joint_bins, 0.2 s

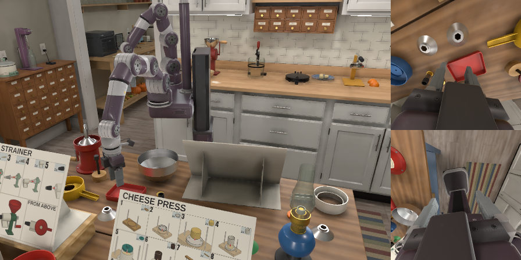R joints -33 0 6 133 1 39 32, 285 -37 1108, 0 0 -100, 0 -100 0, 94. L joints 78 47 17 80 1 36 -34, 166 648 921, 0 -2 -100, 69 -72 1, 47. Torso joints 781. Base. Camera -248 1644 1588, 9 -91 -40, -100 -9 -1

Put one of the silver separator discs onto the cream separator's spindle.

128 128 128 128 128 128 128 255 140 151 122 105 130 133 142 127 128 128 128 128
